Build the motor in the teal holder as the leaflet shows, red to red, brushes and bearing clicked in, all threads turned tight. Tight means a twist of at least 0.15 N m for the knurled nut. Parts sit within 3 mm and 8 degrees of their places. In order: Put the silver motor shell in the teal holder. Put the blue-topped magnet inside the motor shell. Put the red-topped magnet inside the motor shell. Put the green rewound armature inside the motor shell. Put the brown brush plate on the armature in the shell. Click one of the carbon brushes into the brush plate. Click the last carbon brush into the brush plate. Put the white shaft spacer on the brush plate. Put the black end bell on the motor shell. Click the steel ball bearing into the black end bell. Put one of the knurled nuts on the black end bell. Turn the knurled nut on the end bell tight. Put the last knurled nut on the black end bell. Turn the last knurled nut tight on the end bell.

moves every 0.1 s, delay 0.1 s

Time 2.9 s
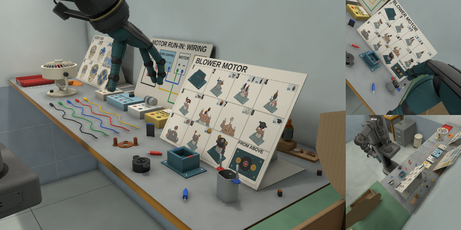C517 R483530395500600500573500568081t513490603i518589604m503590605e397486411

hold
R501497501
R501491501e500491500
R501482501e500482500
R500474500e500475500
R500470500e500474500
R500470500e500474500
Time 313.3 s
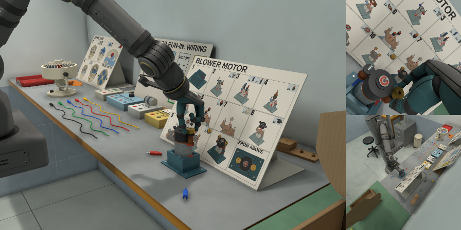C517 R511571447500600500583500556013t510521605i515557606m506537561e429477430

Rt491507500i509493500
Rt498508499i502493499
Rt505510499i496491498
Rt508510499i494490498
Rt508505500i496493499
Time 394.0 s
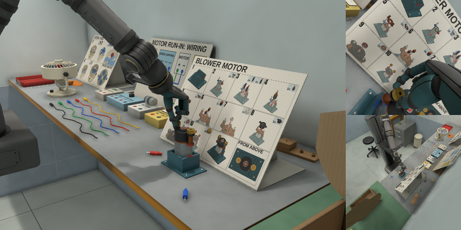C517 R502571460502600500582499557002t503528605i522548605m505538558e421475438

Rt509507498i495495497
Rt510508497i495495497
Rt510509497i495494497
Rt509510497i496493497
hold
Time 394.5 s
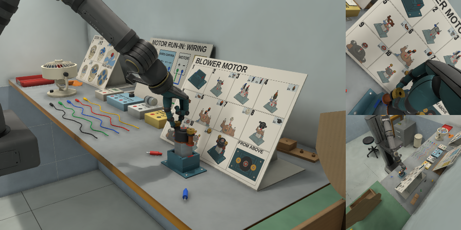C517 R502571460502600500582499557007t510525605i516552605m505538558e421475438

Rt506511497i499492498
Rt502499499i499503500
Rt502496499i499505500
Rt500496500i500505500
Rt495498500i505502500
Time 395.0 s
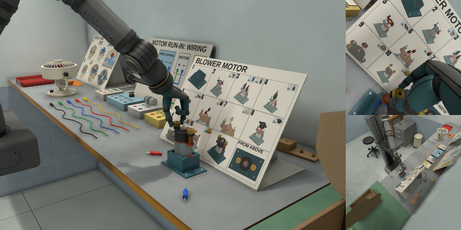C517 R502571460502600500582499557012t514522604i512556605m505538558e421475438

Rt489502500i510498500
Rt486505500i512495500
Rt490507500i508494500
Rt498508500i502493499
Rt505510499i497491498
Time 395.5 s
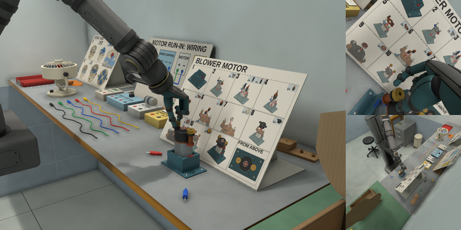C517 R502571460502600500582499557006t500526605i525552605m505538558e421475438

Rt508510499i495490498
Rt509507499i496494498
Ri496495498
Rt509506499i496495498
Ri496495498
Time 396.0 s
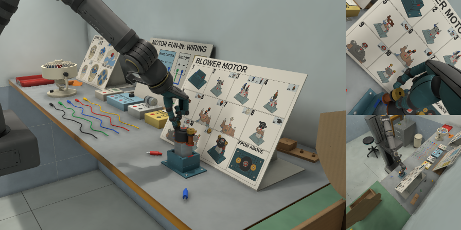C517 R502571460502600500582499557002t503528605i522548605m505538558e421475438

Rt509507498i495495498
Rt510508497i495494497
Rt510509497i495493497
Rt509510497
hold
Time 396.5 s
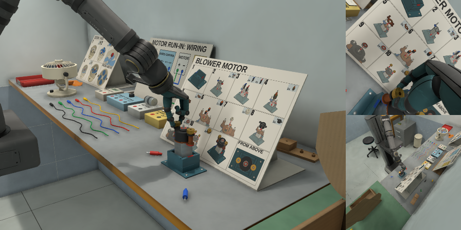C517 R502571460502600500582499557007t511525605i514552605m505538558e421475438

Rt503500499i499502500
Rt502497499i499505500
Rt501496500i499505500
Rt497497500i503503500
Rt490500500i508500500
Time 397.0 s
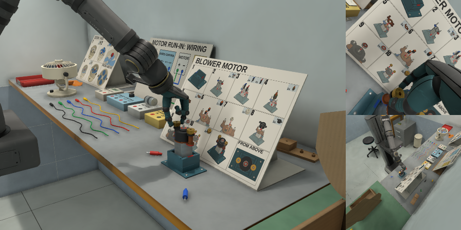C517 R502571460502600500582499557013t514522605i513557605m505538558e421475438

Rt487504500i512496500
Rt488506500i511494500
Rt495508500i505493500
Rt502509500i498492499
Rt507511499i494490497
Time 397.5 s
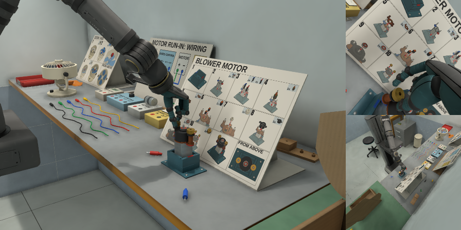C517 R502571460502600500582499557004t500527605i526551605m505538558e421475438

Rt509507500
Rt509506499
Ri497495498
Rt509506498i496495498
Rt509507498i495495498
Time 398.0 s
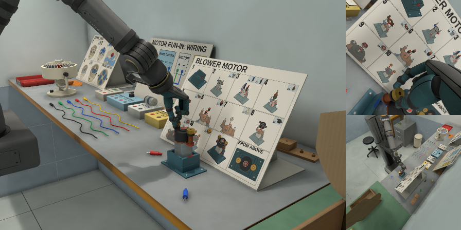C517 R502571460502600500582499557003t504528605i522548605m505538558e421475438

Rt510508497i495495497
Rt510509497i495494497
Rt509510497i496493497
Ri497492498
Rt504501499i498501500
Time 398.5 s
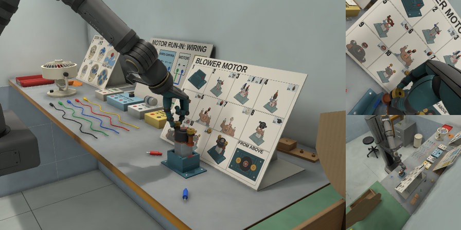C517 R502571460502600500582499557007t511525605i514552605m505538558e421475438

Rt503498500i499503500
Rt502496500i499505500
Rt499497500i500504500
Rt493499500i506502500
Rt488503500i511497500
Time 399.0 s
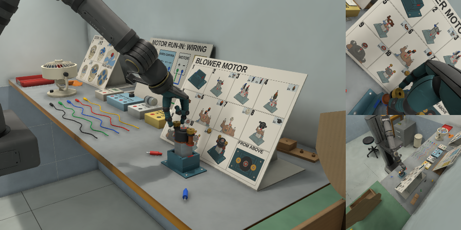C517 R502571460502600500582499557014t513521605i513557605m505538558e421475438

Rt487506500i512494500
Rt492507500i507493500
Rt500508499i501493499
Rt506510499i496491498
Rt508510498i494490497
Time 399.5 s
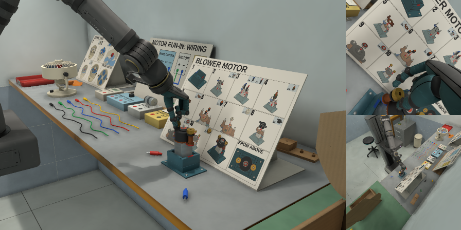C517 R502571460502600500582499557002t501529605i525549605m505538558e421475438

Rt508506499i496494498
Rt508506499i496495498
Rt509506499i496495498
Rt509507498i495495497
Rt510507498i495494497
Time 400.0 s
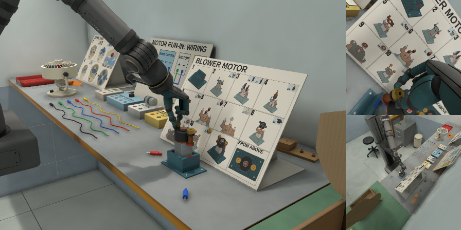C517 R502571460502600500582499557003t504527605i521549605m505538558e421475438

Rt510508497i495494497
Rt510509497
R500500500t509510497
Ri499491498
Rt503499500i498502500
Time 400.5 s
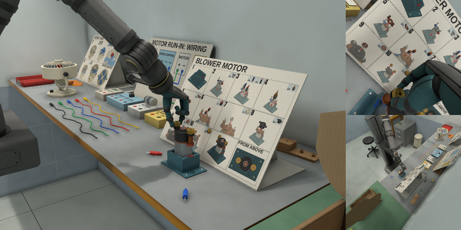C517 R502571460502600500582499557007t513525605i514552605m505538558e421475438

Rt501496500i498505500
Rt500496500
Rt495498500i504503500
Rt489501500i509499500
Rt486505500i512496500
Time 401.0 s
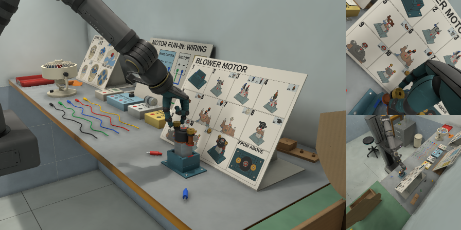C517 R502571460502600500582499557014t511521605i515557605m505538558e421475438

Rt490507500i510494500
Rt497508499i504493499
Rt504509499i497491498
Rt508510499i494490498
Rt509506500
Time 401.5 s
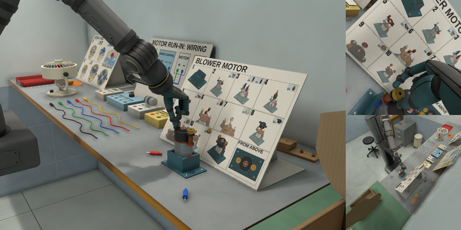C517 R502571460502600500582499557001t501529605i524548604m505538558e421475438

Ri496495498
Rt509506499
Ri496495497
Rt510507498i496494498
Rt510508497i495494497
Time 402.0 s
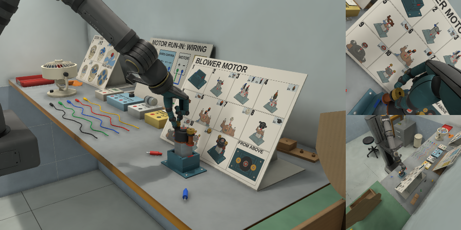C517 R502571460502600500582499557004t504527605i520550605m505538558e421475438

Rt510508497i495493497
Rt509509497
Rt508510497i499492498
Rt504500500i499501500
Rt503497500i499504500
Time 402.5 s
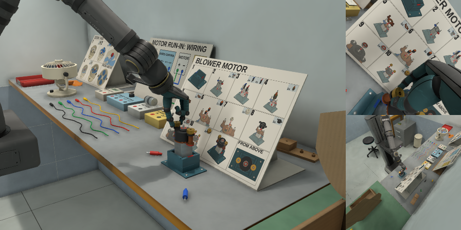C517 R502572460502600500582499557008t512525605i513553605m505538558e421475438

Rt502496500i499505500
Rt498497500i501503500
Rt492499500i507501500
Rt487503500i511497500
Rt487506500i511494500
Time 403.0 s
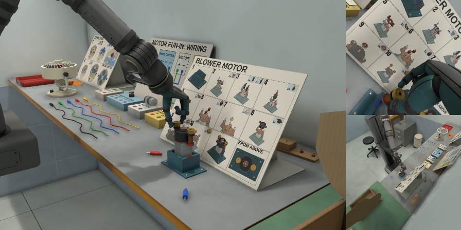C517 R502571460502600500582499557014t509521605i517557605m505538558e421475438

Rt493507499i506493499
Rt502509499i500492499
Rt507511499i495490498
Rt508510499i495491498
Rt508506499i496494498
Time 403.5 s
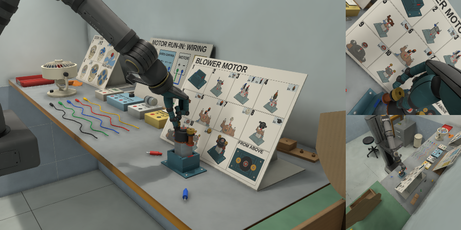C517 R502571460502600500582499557001t502529605i523548605m505538558e421475438

Rt509506499i497495498
Ri496495498
Rt510506498i496495497
Rt510507498i495494497
Rt510508497i495494497
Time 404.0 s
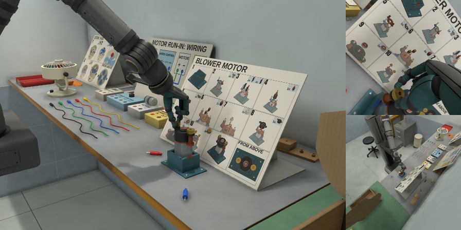C517 R502571460502600500582499557004t505527605i520550605m505538558e421475438

Rt509509497i495493497
Rt509510497
hold
Rt503498500i499503500
Rt502496500i499505500
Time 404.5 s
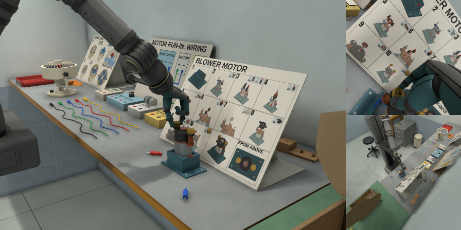C517 R502572460502600500582499557008t513525605i513553605m505538558e421475438

Rt500496500i500505500
Rt495498500i505502500
Rt489502500i510499500
Rt486505500i512495500
Rt491507500i509494500
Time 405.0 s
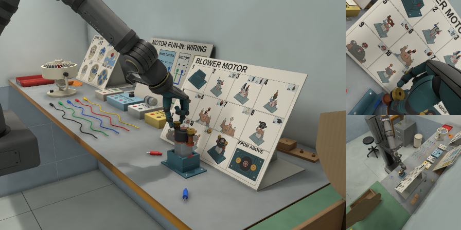C517 R502571460502600500582499557012t506522605i520556605m505538558e421475438

Rt498508499i502493499
Rt505510499i496491498
Rt508510499i494490498
Rt509506500i496494499
hold
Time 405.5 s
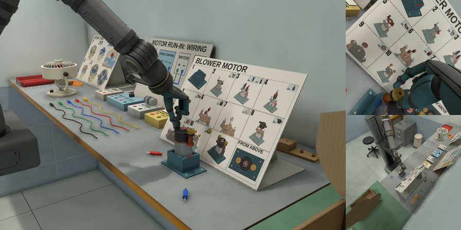C517 R502571460502600500582499557001t502529605i523548605m505538558e421475438

Rt509506499i497495498
Rt509507498i496495497
Rt509507497i495495497
Rt510508497i495494497
Ri495493497
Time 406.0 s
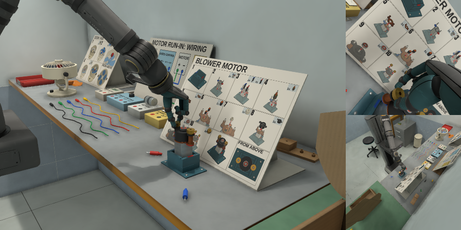C517 R502571460502600500582499557006t506526605i519551605m505538558e421475438

Rt509510497
Ri498492498
Rt503500500i499502501
Rt502497500i499505500
Rt501496500
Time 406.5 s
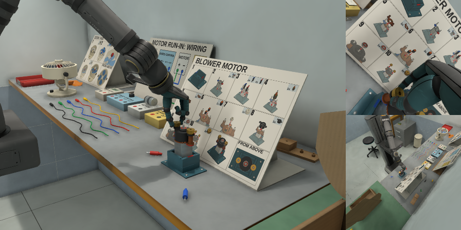C517 R502571460502600500582499557009t513524605i513554606m505538558e421475438

Rt497497500i503503500
Rt491500500i508500500
Rt487504500i512496500
Rt488506500i511494500
Rt495507499i505493499
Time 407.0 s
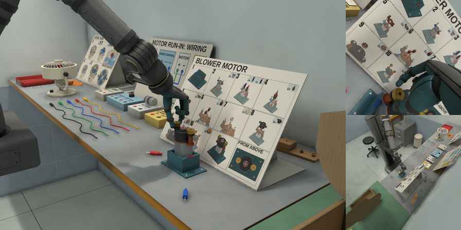C517 R502571460502600500582499557011t503523605i523555605m505538558e421475438

Rt503509499i498492498
Rt507511499i494490498
Rt509507499
Ri496495498
Rt508506499
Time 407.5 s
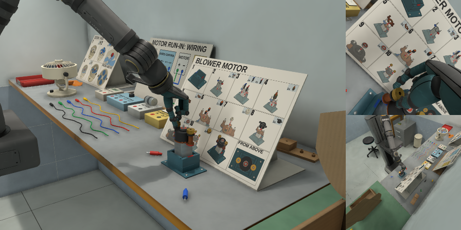C517 R502571460502600500582499557002t503529605i522548605m505538558e421475438

Rt508507498i496495497
Rt509507498i496495498
Rt510508498i495495498
R501500500t510509498i495494498
Rt509510497i496493497
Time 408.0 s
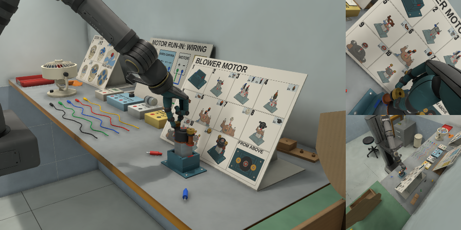C517 R502571460502600500582499557006t508525605i517551605m505538558e421475438

hold
Rt503501499i498501500
Rt502498499i499504500
Rt502496499i499505500
Rt500497500i501504500
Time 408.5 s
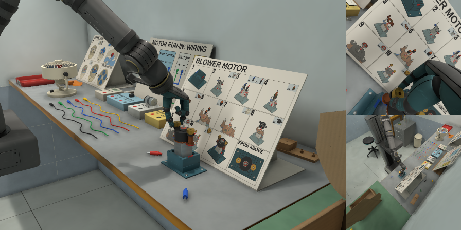C517 R502572460502600500582499557011t513523605i513555605m505538558e421475438

Rt494499500i506502500
Rt488503500i511498500
Rt487506500i512494500
Rt492507500i507493500
Rt499508500i500492499
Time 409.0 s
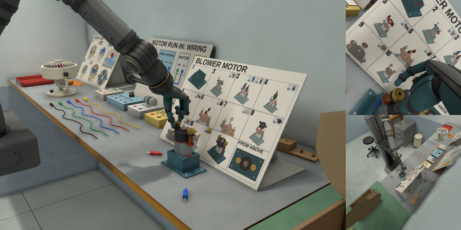C517 R502572460502600500582499557009t501524605i525554605m505538558e421475438

Rt506510499i496490498
Rt508510499i495490497
Rt508507499i496494498
Rt508506499i496495498
Rt509506499i496495498
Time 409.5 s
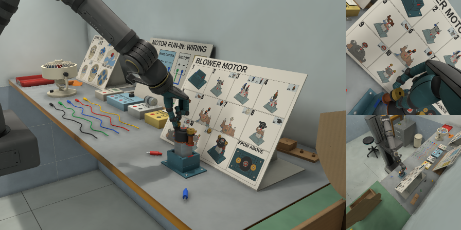C517 R502572460502600500582499557001t503528605i523547605m505538558e421475438

Rt509507498i495495497
Rt510508498
Rt510509497i495494497
Rt509510497i495493498
Rt508510497
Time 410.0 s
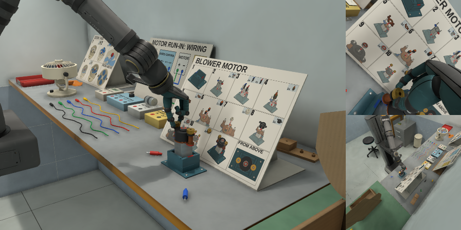C517 R502572460502600500582499557007t509525605i517551605m505538558e421475438

hold
Rt503499500i499502500
Rt501496500i499505500
hold
Rt496498500i504503500
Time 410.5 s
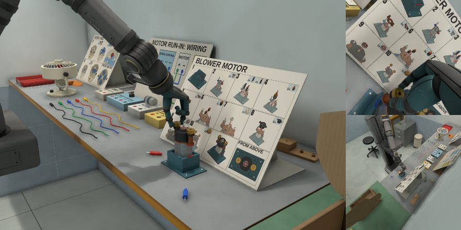C517 R502572460502600500582499557012t514522605i512555605m505538558e421475438

Rt490501500i509500500
Rt486505500i512496500
Rt490507499i510494499
Rt497508499i504493499
Rt504509499i498491498
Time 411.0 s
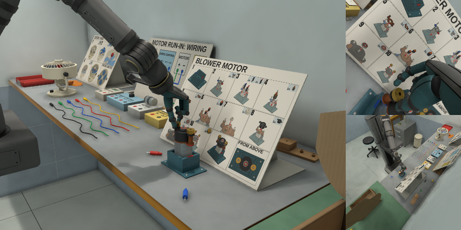C517 R502572460502600500582499557006t500526605i526552605m505538558e421475438

Rt507510499i494490498
Rt508507500
Rt508506499i496495498
Rt508507499
Rt509507498i496495497
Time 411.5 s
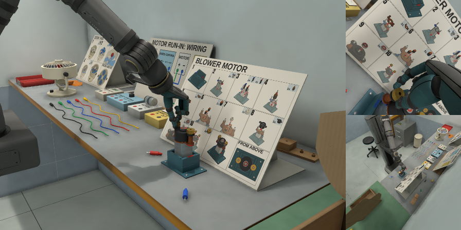C517 R502571460502600500582499557003t503528605i522548605m505538558e421475438

Rt509508498i495495498
Rt510508497
Rt509509497i495494497
Rt508510497i496493497
Rt507511497
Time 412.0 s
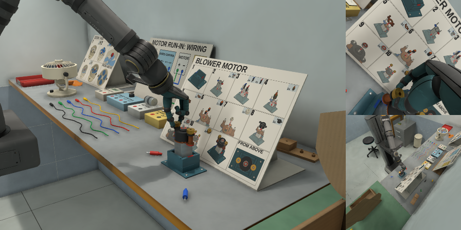C517 R502572460502600500582499557007t510525605i515552605m505538558e421475438

Rt504500499i499501500
Rt502497499i499504500
Rt501496499i499505500
Rt498498500i502504500
R500500500t492500500i507501500
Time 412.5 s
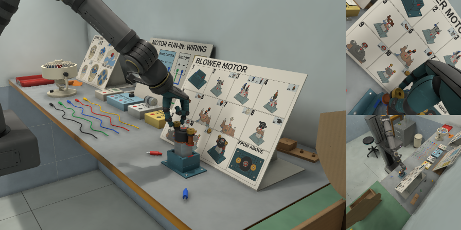C517 R502572460502600500582499557013t514521604i512556605m505538558e421475438

Rt487503500i511497500
Rt487506500i511494500
Rt493507500i506493500
Rt502509500i500492499
Rt507510500i495490498
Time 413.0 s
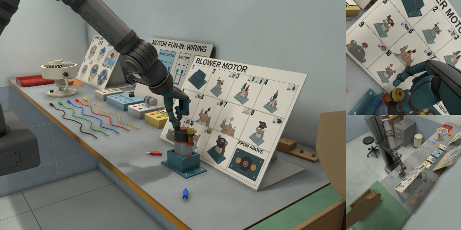C517 R502572460502600500582499557005t499527604i526551605m505538558e421475438

Rt508510499i495491497
Rt508506499i496495498
Rt508506499
Rt509506499i496495498
Rt509507498i495495498
